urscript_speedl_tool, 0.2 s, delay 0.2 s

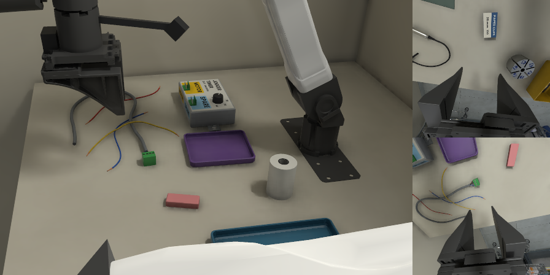R -117 337 620, 2 100 2, 14 2 -99, 42. L 11 344 40, 3 100 0, 24 -1 -97, 75. Camera 1310, 2 54 84, 100 -3 0

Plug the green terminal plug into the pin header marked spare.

speedl(in_tool([0.043, -0.023, 0.065, -0.02, 0.00, 1.30]), a=5) # right
rq_move(112) # right
speedl(in_tool([0.000, 0.000, 0.000, 0.00, 0.00, 0.00]), a=5) # left
rq_move(0) # left
